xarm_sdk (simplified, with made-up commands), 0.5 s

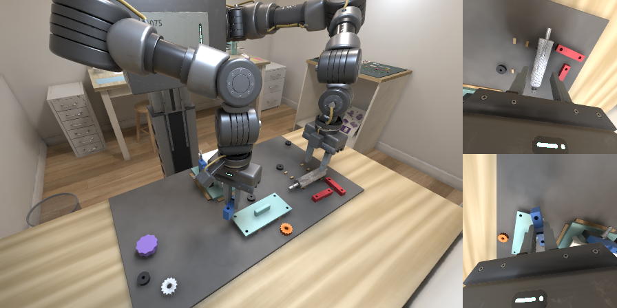R 585 -56 97, 0 -1 -100, -85 -52 0, 15. L 569 252 86, 0 0 -100, 100 5 0, 44. Base. Camera 880 -238 497, -69 41 -59, 50 87 1
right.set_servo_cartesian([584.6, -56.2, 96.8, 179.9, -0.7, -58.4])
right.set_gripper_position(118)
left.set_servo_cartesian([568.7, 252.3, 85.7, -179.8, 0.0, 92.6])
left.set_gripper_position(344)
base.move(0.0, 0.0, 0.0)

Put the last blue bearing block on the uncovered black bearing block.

right.set_servo_cartesian([494.0, 24.8, 144.7, 179.6, -0.3, -27.3])
right.set_gripper_position(2)
left.set_servo_cartesian([568.9, 252.3, 85.7, -179.9, 0.0, 92.6])
